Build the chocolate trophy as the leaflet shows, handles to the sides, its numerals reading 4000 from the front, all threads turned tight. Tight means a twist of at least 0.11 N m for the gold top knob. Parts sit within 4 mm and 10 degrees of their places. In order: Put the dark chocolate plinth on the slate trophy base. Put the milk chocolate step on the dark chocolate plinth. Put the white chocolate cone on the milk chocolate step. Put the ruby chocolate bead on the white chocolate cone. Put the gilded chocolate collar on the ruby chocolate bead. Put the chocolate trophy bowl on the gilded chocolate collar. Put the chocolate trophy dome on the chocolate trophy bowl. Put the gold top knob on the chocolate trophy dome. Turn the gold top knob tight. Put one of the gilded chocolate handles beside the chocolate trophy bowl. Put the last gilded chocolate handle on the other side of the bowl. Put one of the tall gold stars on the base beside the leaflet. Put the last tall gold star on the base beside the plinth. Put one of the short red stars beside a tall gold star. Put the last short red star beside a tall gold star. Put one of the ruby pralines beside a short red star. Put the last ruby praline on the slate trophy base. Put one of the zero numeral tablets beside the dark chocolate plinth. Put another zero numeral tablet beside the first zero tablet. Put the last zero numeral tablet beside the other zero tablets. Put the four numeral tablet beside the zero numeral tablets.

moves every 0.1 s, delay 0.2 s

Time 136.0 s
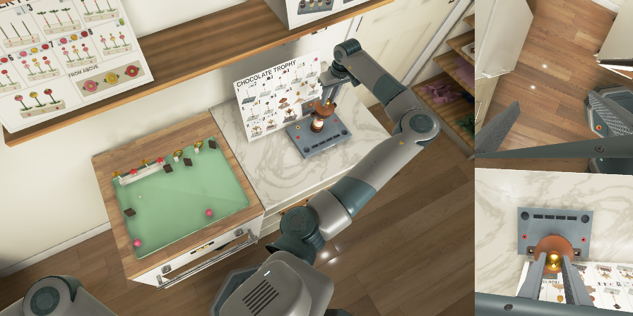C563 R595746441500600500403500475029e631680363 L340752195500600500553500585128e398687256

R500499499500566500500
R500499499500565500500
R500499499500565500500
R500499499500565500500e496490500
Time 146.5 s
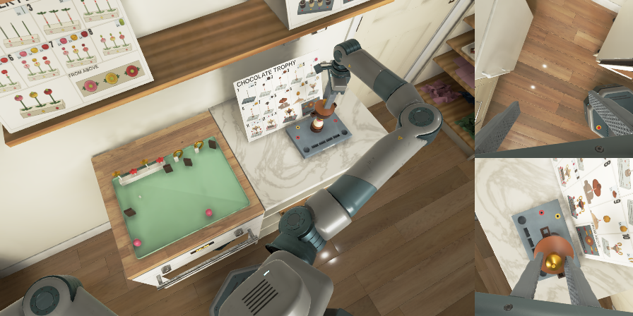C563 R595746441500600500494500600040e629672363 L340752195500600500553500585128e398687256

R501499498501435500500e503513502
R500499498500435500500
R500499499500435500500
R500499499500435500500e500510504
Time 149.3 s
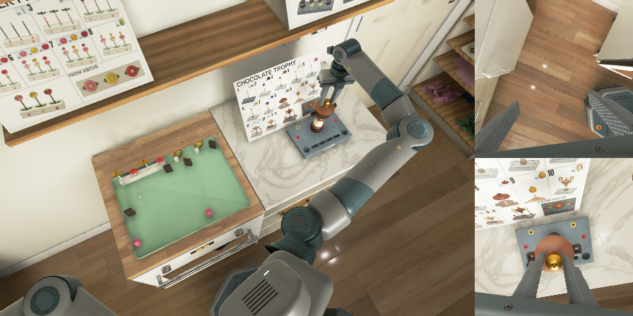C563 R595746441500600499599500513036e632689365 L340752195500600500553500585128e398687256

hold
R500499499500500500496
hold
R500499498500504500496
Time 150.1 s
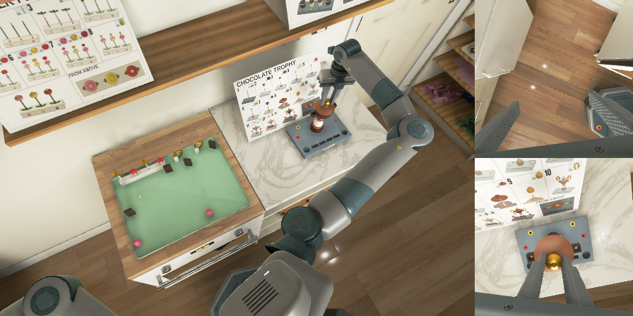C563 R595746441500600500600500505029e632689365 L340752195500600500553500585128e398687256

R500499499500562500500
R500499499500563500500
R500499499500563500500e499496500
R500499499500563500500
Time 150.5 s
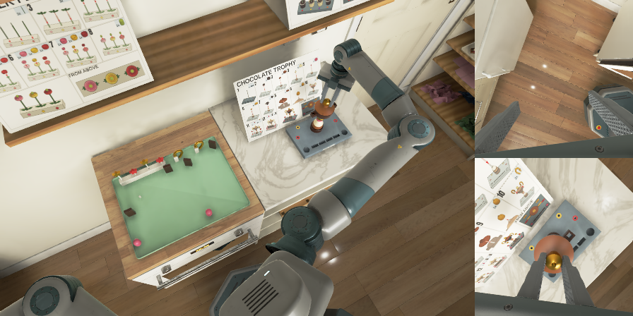C563 R595746441500600499579500439029e632687365 L340752195500600500553500585128e398687256

R500499499500562500500
R500499499500562500500e498496501
R500499499500563499500
R500499499500563499500
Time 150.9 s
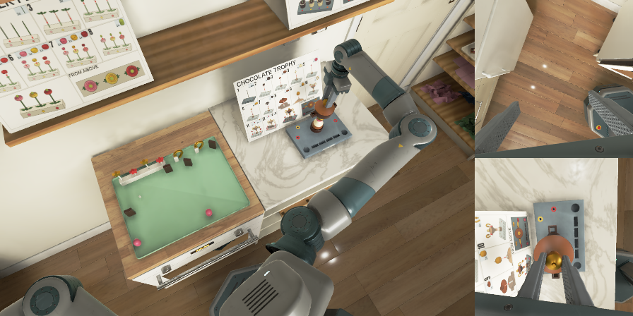C563 R595746441500600500514500401029e632685364 L340752195500600500553500585128e398687256

R500499499500563500500e498495501
R500499499500562500500
R500499499500562500500
R500499499500563500500e498494500
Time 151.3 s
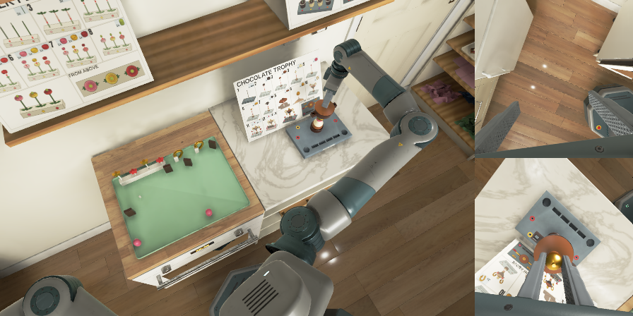C563 R595746441500600500441500419029e631683364 L340752195500600500553500585128e398687256

R500499499500563500500
R500499499500563500500
R500499499500563500500e497492501
R500499499500563500500
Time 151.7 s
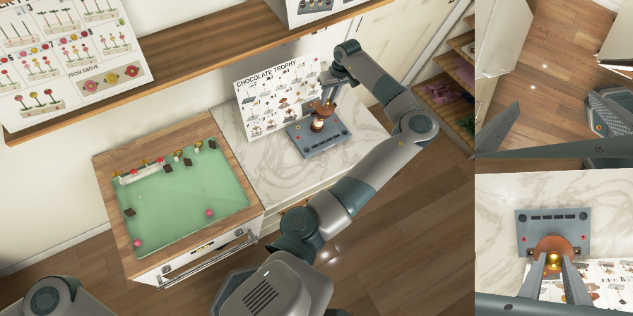C563 R595746441500600500402500482029e631681363 L340752195500600500553500585128e398687256

R500499499500563500500
R500499499500563500500e496492502
R500499499500563500500
R500499499500559500500
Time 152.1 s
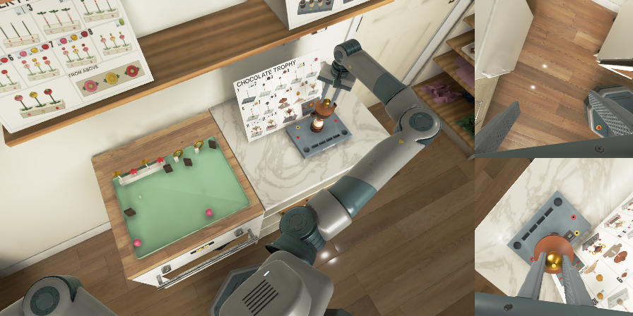C563 R595746441500600500417500556029e630677363 L340752195500600500553500585128e398687256

R499499498500542500500
hold
R499499498500507500500
R500499499
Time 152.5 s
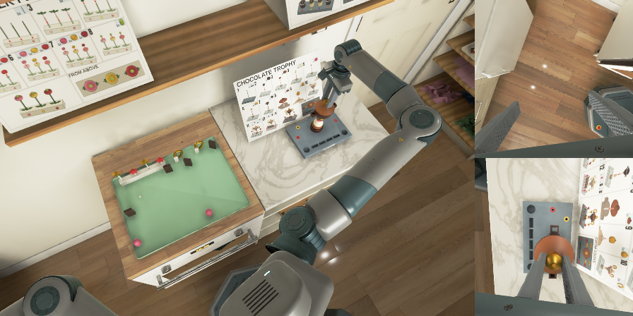C563 R595746441500600500472500596029e629674363 L340752195500600500553500585128e398687256

hold
R500499499500501500510
R500499499500501500509
hold
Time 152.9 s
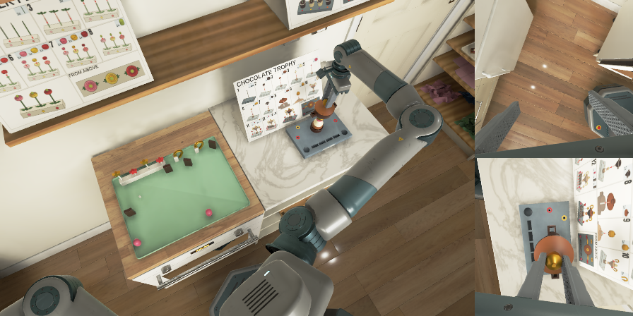C563 R595746441500600500477500597029e629673363 L340752195500600500553500585128e398687256

R501498498500500500500
hold
hold
hold
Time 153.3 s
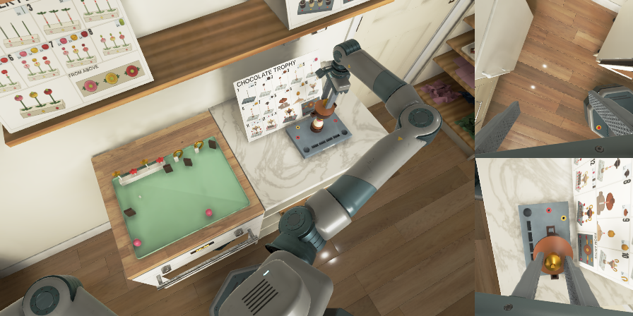C563 R595746441500600500478500598038e629673363 L340752195500600500553500585128e398687256

hold
R500489499e499501502
R497479496e499499501
R486478486500499500500
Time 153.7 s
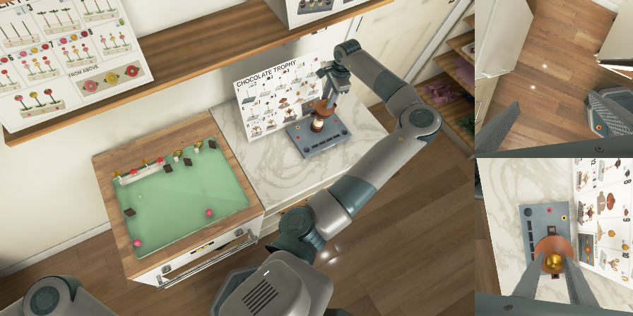C563 R595746441500600500478500597038e629673363 L340752195500600500553500585128e398687256

R474485473500496500500
R465495465500490499500
R463501463500484499500
R467505468500480499500e503502497
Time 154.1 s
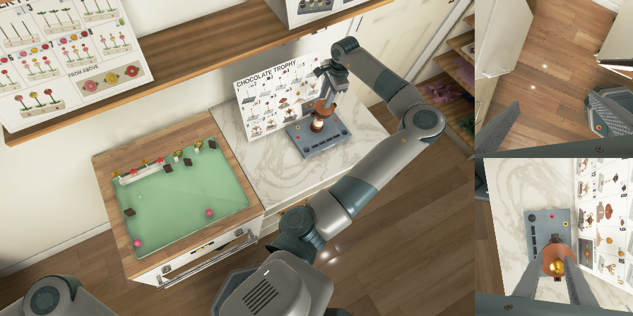C563 R589740436500600500475500597038e630671361 L340752195500600500553500585128e398687256

R473506473500477500496e502505500
R476506477500477500500e501507502
R478505478500477500496
R478505478500477499496
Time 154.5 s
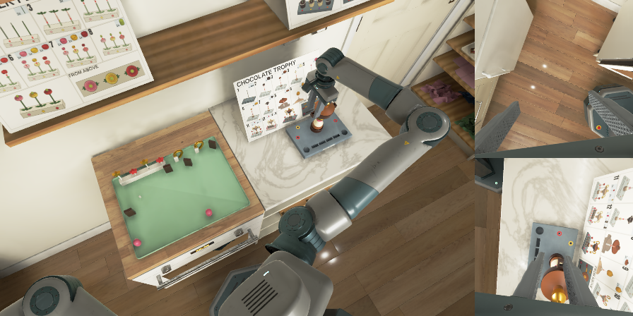C563 R578742425502600501452500588034e631671359 L340752195500600500553500585128e398687256

R478505477500477499500
R478506478499477499500
R478506479499477499500
R477506480499477499500
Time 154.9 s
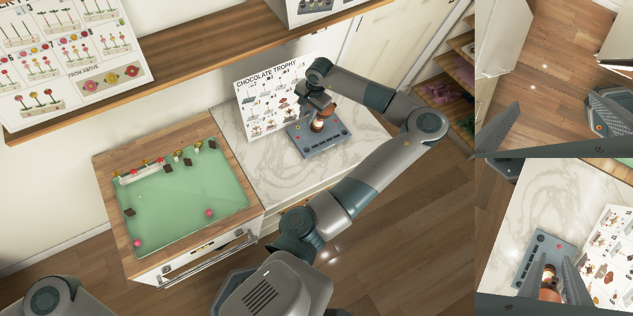C563 R570744418503600502429501571030e631672359 L340752195500600500553500585128e398687256

R476506480500477499500
R476506481500477499500e493511514
R475506482499477499500
R474506484499477499500
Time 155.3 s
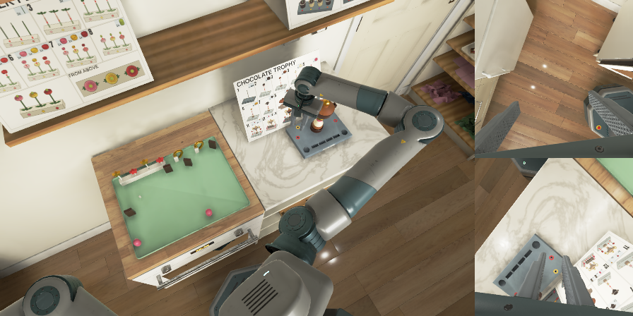C563 R561747412504600502412503548030e629674362 L340752195500600500553500585128e398687256

R474507486499477499500
R473507486499477499500
R473507487499477499500
R472506489499478499500
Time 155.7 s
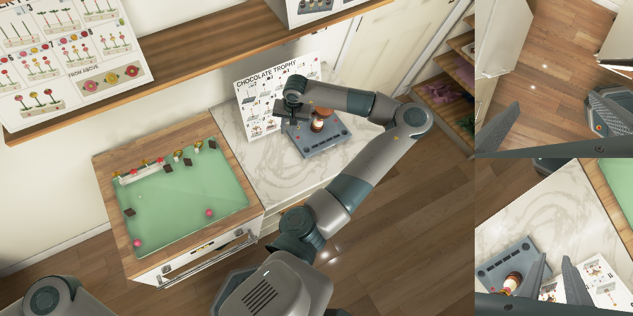C563 R552749407505600502402505521030e626677368 L340752195500600500553500585128e398687256

R472507490499478499500
R472507491499477499500
R472507492499477499500
R471506494500477498500
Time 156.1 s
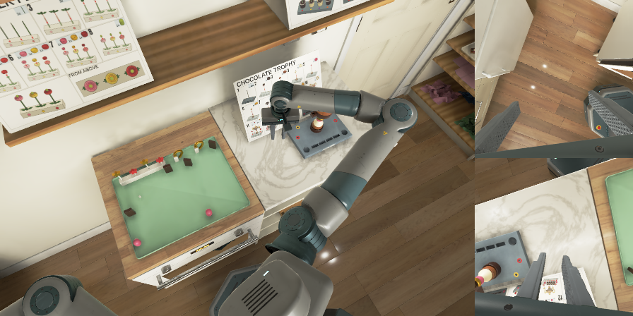C563 R542752403506600502400506494030e620683376 L340752195500600500553500585128e398687256

R471506494499477498500
R471507495499477498500
R471507496499478499500
R471507498499478499500
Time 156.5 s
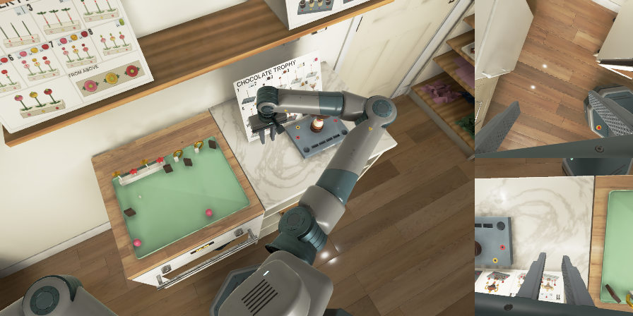C563 R531755402508600503406508466030e612691385 L340752195500600500553500585128e398687256

R471507499499477498500
R470507499499477498500
R470506500499477498500
R470506501499478498500
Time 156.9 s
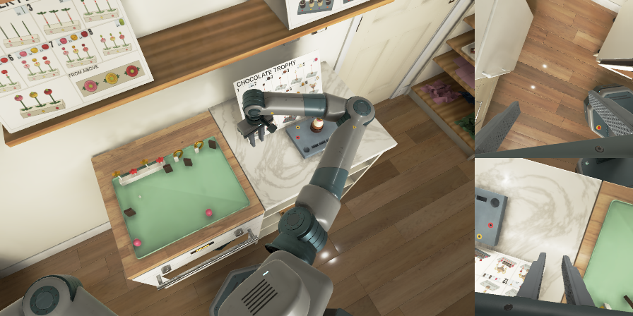C563 R521758402509600504420509441030e601701393 L340752195500600500553500585128e398686256

R471506502499478498500
R471506502499477498500e462524512
R471506503498477498500e465518510
R471506504498477498500e467511509
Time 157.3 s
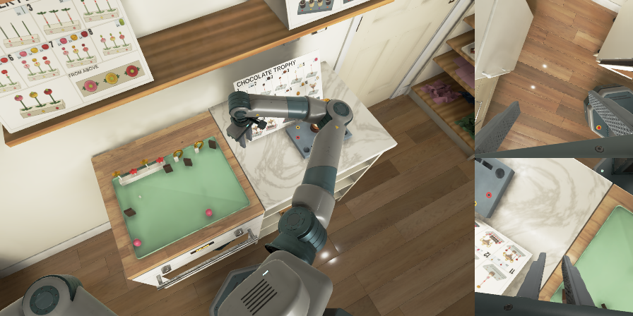C563 R510760403510599505439510421030e588712398 L340752195500600500553500585128e398686256

R471506504498477498500e467505508
R471506504499477498500e469498508
R471506505499477498500e469498507
R472506505499478498500e469498506
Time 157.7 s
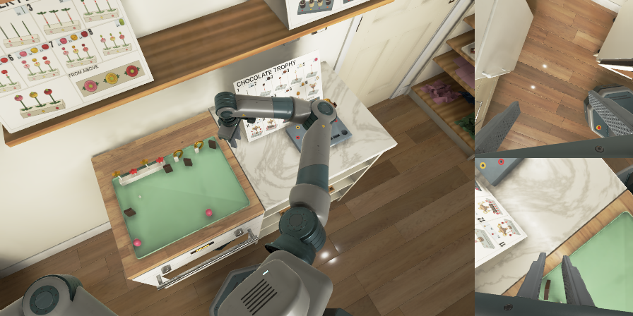C563 R500763405511599505465508407030e576717402 L340752195500600500553500585128e398686256

R471506505498478498500e470497505
R471506505498477498500e469494505
R471505506498477498500e469495504
R471505505498477498500e470496503
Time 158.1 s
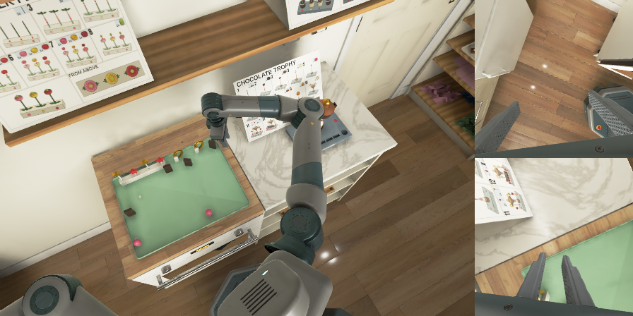C563 R490766407513599506492507401030e566715404 L340752195500600500553500585128e398686256

R471505505498478499500e470496502
R469506506498478498500
R466507507498478498500
R459509508498480498500e457497499
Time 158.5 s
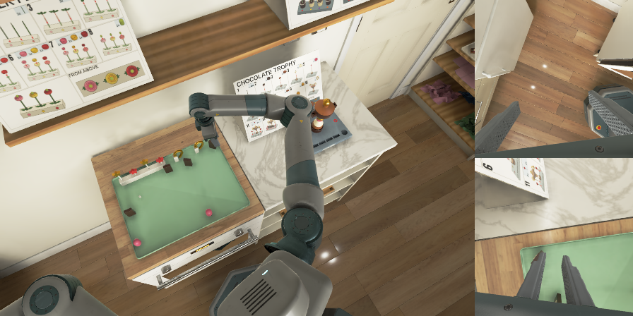C563 R479768410514599506520503402030e556713406 L340752195500600500553500585128e398686257

R455510508499484499500e453497497
R458508508500490500500e457497496 Le499504500
R466507506500495500500
R480504503
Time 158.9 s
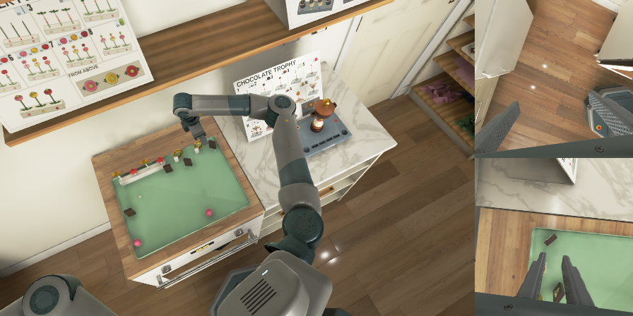C563 R465772413515599507542500409030e542713406 L340752195500600500553500585128e398686257

hold
hold
hold
hold
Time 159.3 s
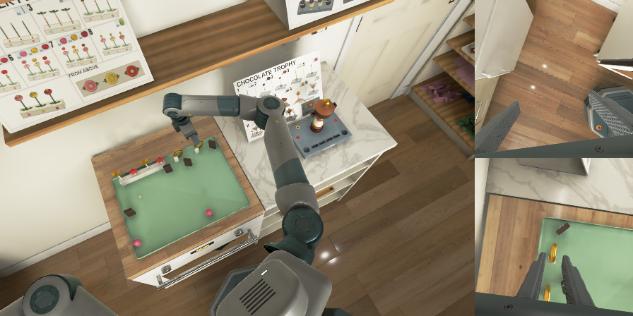C563 R458773415515599507544499410030e533713405 L340752195500600500553500585128e398687257

R500506499
R499514500
R499520499
R500522499
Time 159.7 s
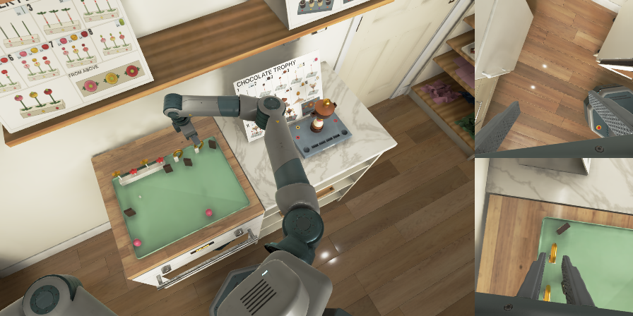C563 R458775415515599507544500410030e533713405 L340752195500600500553500585128e398687257

R501520499
R501517499
R500510499
hold
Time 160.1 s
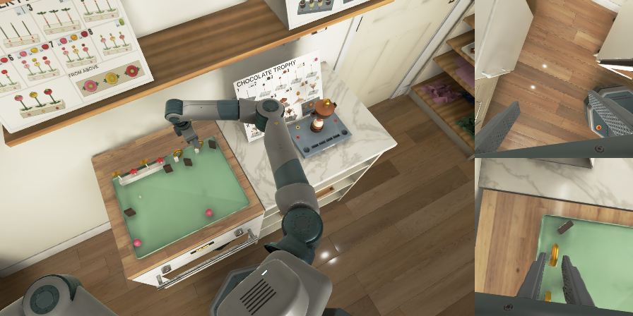C563 R457782415515599507544500410030e533716404 L340752195500600500553500585128e398687257

R500500499
R501499499500500501493
hold
R501498499500500500493
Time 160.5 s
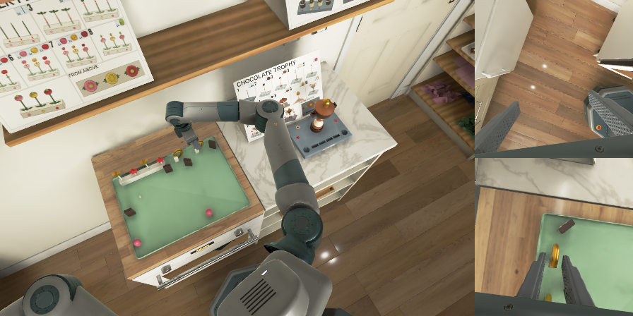C563 R457784415515599507544500410030e533718404 L340752195500600500553500585128e398687257

hold
R500499498501500500494
hold
R500499499500500500496
